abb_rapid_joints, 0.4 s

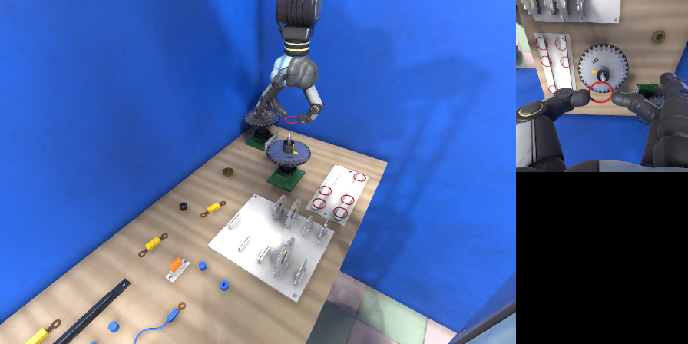R joints -12 63 -32 101 -124 -35 101, 696 -141 223, -1 0 -100, 92 40 -1, 32, tips 0 -30 158, 30 100 174, 0 25 160, -30 100 173. Torso joints 858. Camera 184 282 597, 65 -39 -66, -53 -85 -1
MoveAbsJ [-11.8,62.8,-32.3,101.2,-123.7,-34.7,101.0], vmax, fine, tool0;
g_MoveTo 31.9;
Set_thumb [0.0,-30.3,157.7];
Set_index [30.3,100.4,174.0];
Set_middle [0.0,24.9,159.6];
Set_ring [-30.3,100.4,173.4];
Set_torso [857.7];

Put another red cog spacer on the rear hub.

MoveAbsJ [-8.8,68.6,-27.7,97.5,-120.8,-30.6,97.8], vmax, fine, tool0;
g_MoveTo 17.4;
Set_thumb [0.0,-27.7,156.8];
Set_index [30.3,100.3,174.1];
Set_middle [0.0,20.8,157.7];
Set_ring [-30.3,100.9,173.4];
